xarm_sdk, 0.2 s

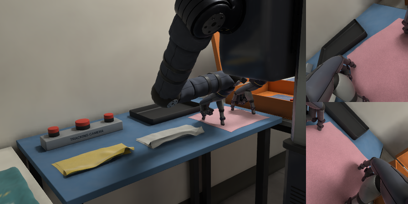R 415 -316 14, 0 0 -100, 97 23 0, 61, tips 14 -5 125, 15 98 125, 6 43 74, -10 40 66, -21 39 59. L 404 -122 14, 0 0 -100, -99 -10 0, 61, tips 15 5 124, 15 -99 125, 6 -44 74, -10 -40 66, -21 -39 60. Base. Camera -507 734 441, 82 -51 -26, -54 -84 -6
right.set_servo_cartesian([415.1, -316.1, 14.0, -179.8, 0.1, 103.5])
right.set_gripper_position(539)
right.move_thumb(14.3, -4.9, 124.6)
right.move_index(14.8, 98.5, 125.2)
right.move_middle(6.5, 43.5, 74.1)
right.move_ring(-9.6, 40.0, 66.4)
right.move_little(-21.2, 38.9, 59.3)
left.set_servo_cartesian([404.4, -121.8, 13.7, 180.0, -0.1, -84.0])
left.set_gripper_position(541)
left.move_thumb(14.6, 4.8, 124.2)
left.move_index(14.6, -98.7, 125.4)
left.move_middle(6.2, -43.8, 74.2)
left.move_ring(-9.7, -40.1, 66.1)
left.move_little(-21.3, -38.9, 59.6)
base.move(0.0, 0.0, 0.0)

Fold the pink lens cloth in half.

right.set_servo_cartesian([414.5, -316.3, 10.6, -180.0, 0.0, 103.4])
right.set_gripper_position(402)
right.move_thumb(15.4, -0.8, 124.6)
right.move_index(14.8, 93.6, 125.1)
right.move_middle(6.4, 43.6, 73.7)
right.move_ring(-9.6, 40.0, 66.6)
right.move_little(-20.9, 38.9, 59.0)
left.set_servo_cartesian([404.2, -121.7, 11.7, 179.8, 0.1, -84.0])
left.set_gripper_position(518)
left.move_thumb(15.5, 2.7, 124.2)
left.move_index(15.6, -95.6, 125.5)
left.move_middle(6.5, -43.8, 73.9)
left.move_ring(-9.8, -39.7, 65.8)
left.move_little(-21.0, -39.3, 59.3)
